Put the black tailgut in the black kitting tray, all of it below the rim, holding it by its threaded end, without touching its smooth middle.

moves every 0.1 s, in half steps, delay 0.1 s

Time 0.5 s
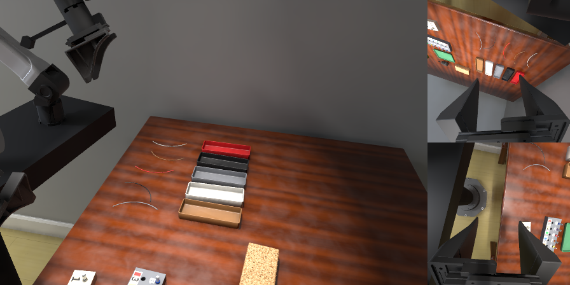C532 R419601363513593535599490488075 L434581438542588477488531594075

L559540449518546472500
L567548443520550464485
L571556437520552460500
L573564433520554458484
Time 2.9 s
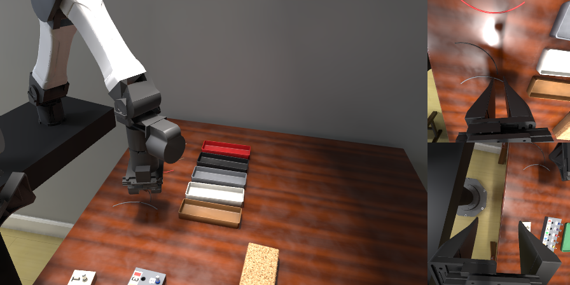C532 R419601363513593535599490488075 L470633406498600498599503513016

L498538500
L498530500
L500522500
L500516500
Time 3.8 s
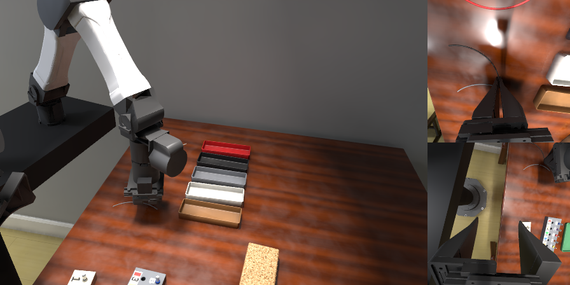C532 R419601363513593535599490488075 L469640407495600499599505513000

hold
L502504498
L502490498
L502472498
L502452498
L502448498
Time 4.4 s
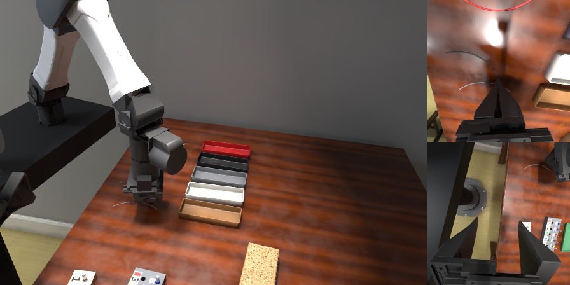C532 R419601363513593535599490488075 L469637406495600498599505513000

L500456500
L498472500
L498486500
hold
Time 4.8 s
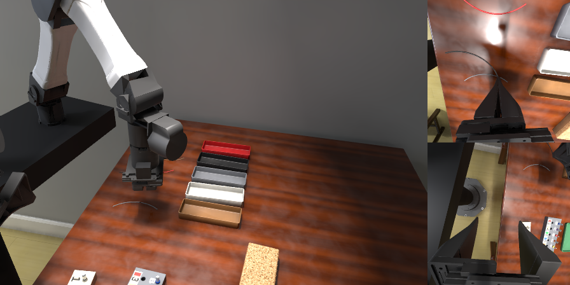C532 R419601363513593535599490488075 L469630406495600498599505513000

hold
hold
L516490510498496498500
L534482522498490498500
L558478537498482498500
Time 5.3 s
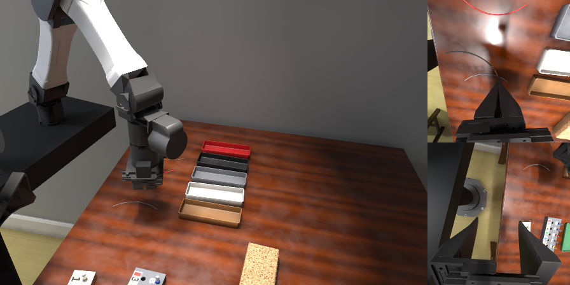C532 R419601363513593535599490488075 L470629407495600498599505514000

L579480549500480496500
L593486561500478496500
L599492565500478496500
L603496569500478496500
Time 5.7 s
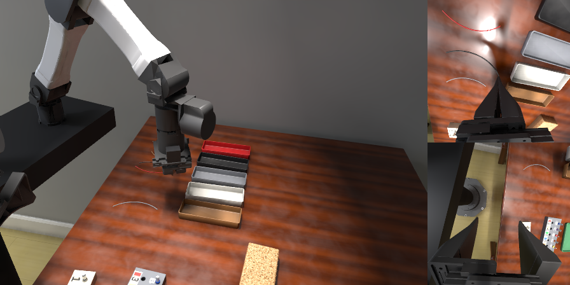C532 R419601363513593535599490488075 L483625415498600497596502526000

L605502571500478496500
L603508569500480498500
L603512569500478496500
L597514565500478496500
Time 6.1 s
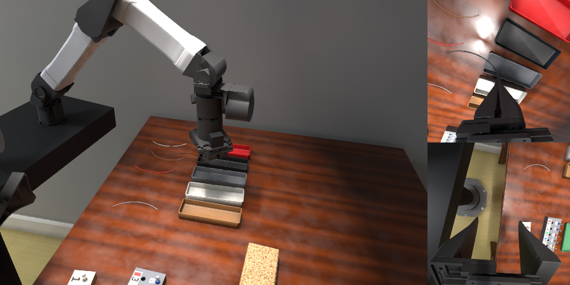C532 R419601363513593535599490488075 L503625428501600497592500540000

L589516559500478496500
L571514547500480496500
L550512533500484496500
L526508518500490496500
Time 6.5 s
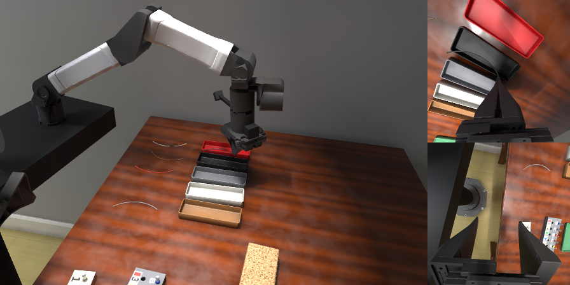C532 R419601363513593535599490488075 L520628439504600497585498553000

hold
hold
hold
hold
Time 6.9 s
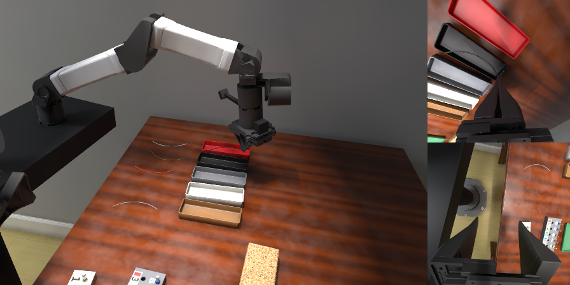C532 R419601363513593535599490488075 L522630442504600497583498556000

hold
L498512496500500502500
L488526494502502508500
L486542494502502510500
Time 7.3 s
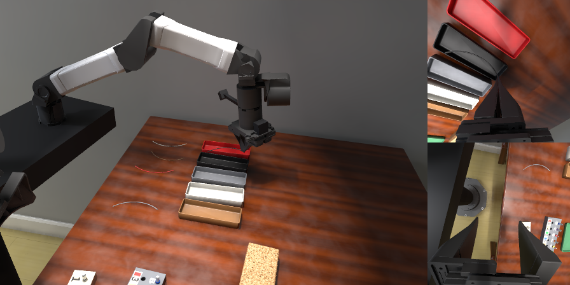C532 R419601363513593535599490488075 L522630441504600497583498556000

L492546496
L498542498
L492542502
L492532502
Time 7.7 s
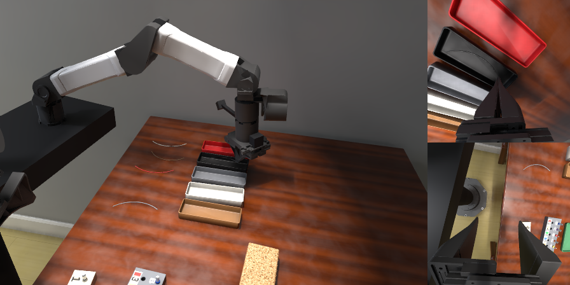C532 R419601363513593535599490488075 L521637440502600498583500555000

L494524500
hold
hold
L490520498498498506510
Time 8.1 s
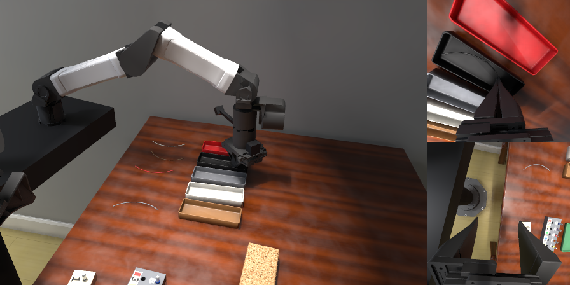C532 R419601363513593535599490488075 L521639441502600498583499555000

L490520498498498506508
L490520496
hold
L490518496
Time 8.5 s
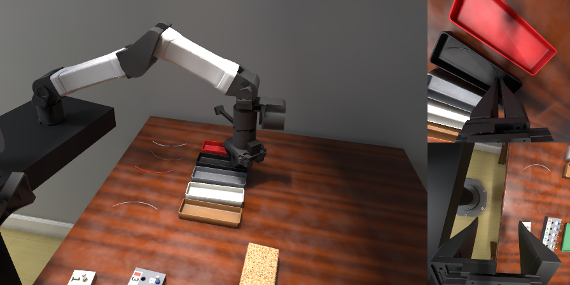C532 R419601363513593535599490488075 L521639441502600499583499556006

L488502496
L488482496496500502504
L486452496496500492500
L488424496494500476530
L482410498494500460500
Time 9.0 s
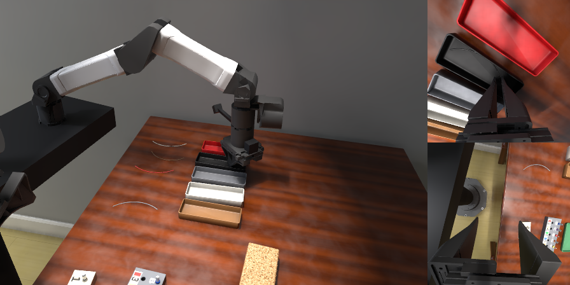C532 R419601363513593535599490488075 L520636441504600499583498555010

L468412500493500454500
L452418505493498452500
L442426507493500450500
L432440509493500454500
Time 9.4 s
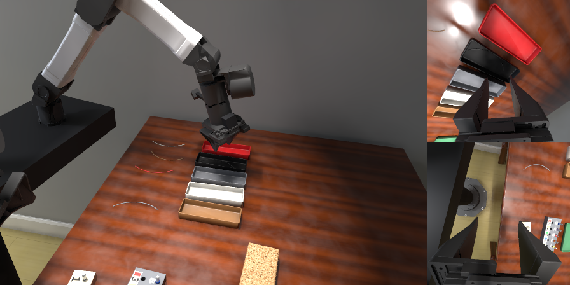C532 R419601363513593535599490488075 L517618441534594494579475556040

L428454509496500458500
L436468509496498468500
L450478509498498476500
L472488506
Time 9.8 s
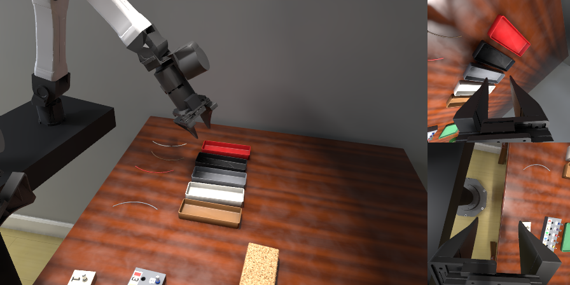C532 R419601363513593535599490488075 L505608442559580491569455557040

L484496502500500496500
L494498500
hold
hold
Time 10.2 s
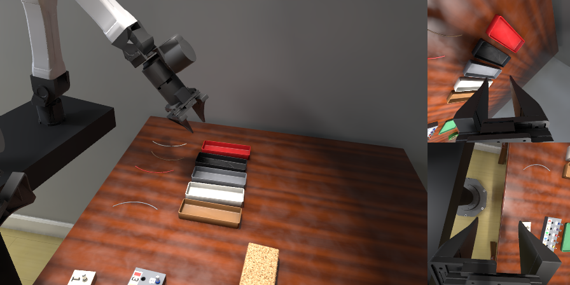C532 R419601363513593535599490488075 L501608443563577491566452558040

hold
hold
hold
hold
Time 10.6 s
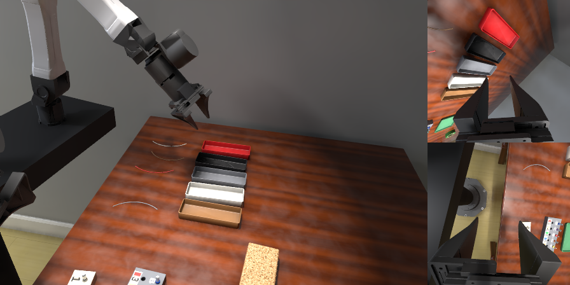C532 R419601363513593535599490488075 L501608443563577491567452558040

hold
hold
hold
hold
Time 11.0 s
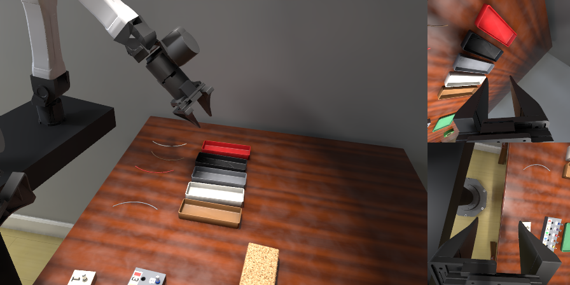C532 R419601363513593535599490488075 L501607443563577491566452558040

hold
hold
hold
hold
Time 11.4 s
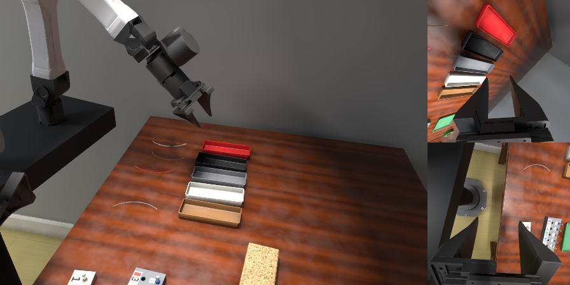C532 R419601363513593535599490488075 L501607443563577491566452558040

done
